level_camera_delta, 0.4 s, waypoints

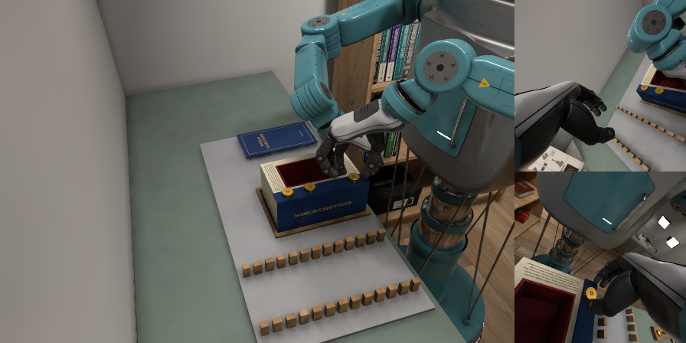R 193 606 724, 0 100 0, 100 0 -8, 35, tips 15 22 124, 23 71 126, 6 72 125. L 132 437 527, 0 100 0, 99 0 -16, 35, tips 16 -22 124, 24 -72 126, 7 -72 125. Base. Camera 748, -3 64 77, 100 5 0

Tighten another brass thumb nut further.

R500516500499500501501t500500500i500500500m500500500 L500500500500500500501t500500500i500500500m500500500
